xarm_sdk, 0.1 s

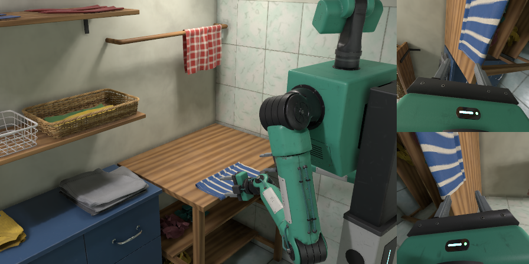R 506 -182 67, 91 13 -38, 38 4 92, 60. L 462 106 64, 91 14 -38, -38 -6 -92, 60. Base. Camera -576 1069 894, 73 -57 -38, -62 -78 0
right.set_servo_cartesian([506.0, -182.4, 67.3, 112.4, -0.5, 98.1])
right.set_gripper_position(462)
left.set_servo_cartesian([462.1, 105.5, 63.8, -112.5, -0.4, -81.3])
left.set_gripper_position(463)
base.move(0.0, 0.0, 0.0)

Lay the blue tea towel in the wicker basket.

right.set_servo_cartesian([495.1, -184.1, 53.8, 104.4, -0.6, 98.1])
left.set_servo_cartesian([451.3, 103.8, 49.6, -104.9, 0.1, -81.3])
